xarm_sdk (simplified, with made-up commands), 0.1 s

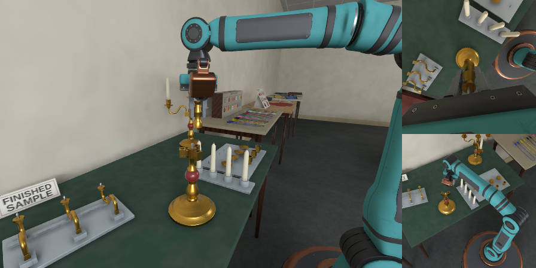R 510 337 308, 0 0 -100, -46 -89 0, 26. Base. Camera 35 679 411, 77 -58 -28, -60 -80 1
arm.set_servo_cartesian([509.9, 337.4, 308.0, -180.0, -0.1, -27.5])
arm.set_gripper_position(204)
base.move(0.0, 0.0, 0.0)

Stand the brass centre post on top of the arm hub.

arm.set_servo_cartesian([481.0, 369.9, 324.6, -180.0, -0.1, -2.0])
arm.set_gripper_position(0)
